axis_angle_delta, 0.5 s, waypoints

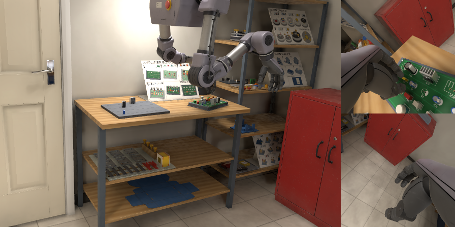R 313 -288 284, -21 -5 -98, 98 0 -21, 60, tips 15 9 125, 24 84 126, 5 84 125, -14 85 122, -36 84 110. L 539 423 102, 5 -1 -100, -98 19 -5, 12, tips 14 -33 124, 22 -61 126, 5 -60 126, -11 -40 64, -27 -38 58. Base. Camera -836 -1377 564, 49 83 -27, 87 -50 6

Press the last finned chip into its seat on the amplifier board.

right position: 0.0 0.1 0.0; rotation: 0.30 -0.95 0.07 0.1; gripper: 6.0; thumb: 0.0 0.0 0.0; index: 0.0 0.0 0.0; middle: 0.0 -0.1 0.0; ring: 0.0 0.1 0.0; little: 0.0 0.0 0.0
left position: -16.3 6.3 -3.4; rotation: 0.19 0.41 -0.89 22.1; gripper: 2.7; thumb: 0.0 0.8 0.0; index: 0.0 -0.7 0.0; middle: 0.0 -0.7 -0.1; ring: 0.0 0.0 0.2; little: 0.0 0.0 0.1
base: 0.0 0.0 0.0
